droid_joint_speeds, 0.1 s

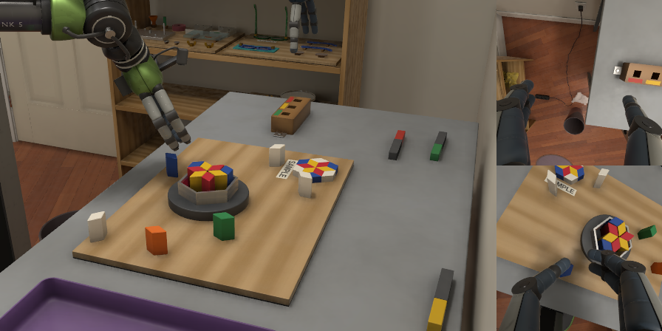R joints -43 -13 98 25 -59 85, 370 45 93, 49 3 -87, 45 -86 23, 26, tips 0 -22 146, 12 21 146, -12 21 147. L joints 51 25 64 27 -113 43, 433 584 147, 7 7 -99, 2 -100 -7, 126, tips 0 75 145, 12 -74 147, -12 -74 147. Torso joints 843. Camera 816 -798 491, -32 84 -43, 94 35 0

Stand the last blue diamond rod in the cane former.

[-0.08, -0.01, -0.03, -0.05, 0.10, 0.17, 0.79, 0.000, 0.000, 0.000, 0.000, 0.000, 0.000, 0.000, 0.000, 0.000, 0.00, 0.00, 0.00, 0.00, 0.00, 0.00, 0.00, 0.000, 0.000, 0.000, 0.000, 0.000, 0.000, 0.000, 0.000, 0.000, 0.000]
